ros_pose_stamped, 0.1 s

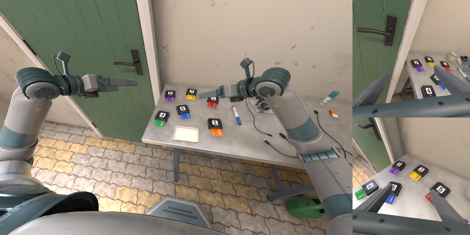R 627 -67 134, 54 55 -64, 57 -79 -20, 107. L 547 334 189, 79 -39 -47, -18 -88 43, 128. Camera 132 15 491, 66 12 -74, 18 -98 0
right_pose: {position: {x: 0.6267, y: -0.0668, z: 0.1345}, orientation: {x: -0.873, y: -0.238, z: -0.368, w: 0.215}}
right_gripper: {position: 0.1075}
left_pose: {position: {x: 0.5468, y: 0.3337, z: 0.1891}, orientation: {x: 0.858, y: 0.020, z: 0.454, w: 0.239}}
left_gripper: {position: 0.1280}

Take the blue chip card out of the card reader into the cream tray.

right_pose: {position: {x: 0.6167, y: -0.0100, z: 0.1121}, orientation: {x: -0.910, y: -0.219, z: -0.323, w: 0.141}}
right_gripper: {position: 0.0940}
left_pose: {position: {x: 0.5565, y: 0.2994, z: 0.1959}, orientation: {x: 0.884, y: 0.074, z: 0.389, w: 0.247}}
